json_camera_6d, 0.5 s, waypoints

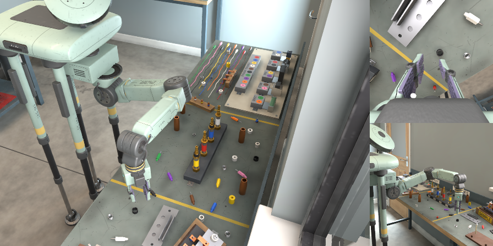R -157 248 1148, 0 76 65, -92 25 -29, 36. Base. Camera 1854, 0 -77 -64
{"arm": {"position": [-0.157, 0.248, 1.148], "rotation": [0.389, 0.595, -0.703, -0.921, 0.255, -0.294], "gripper": 0.036}, "base": [0.000, 0.000, 0.000]}

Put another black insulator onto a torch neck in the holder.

{"arm": {"position": [-0.179, 0.283, 1.155], "rotation": [0.349, 0.599, -0.721, -0.937, 0.226, -0.265], "gripper": 0.036}, "base": [0.000, 0.000, 0.000]}
